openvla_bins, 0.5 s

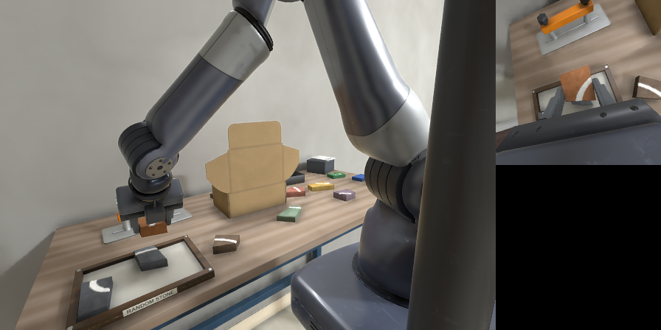R -211 128 499, -27 67 69, 87 -14 48, 54. Base. Camera 322, -5 -98 -21

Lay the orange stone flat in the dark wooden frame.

61 166 96 127 130 130 103 128 128 128
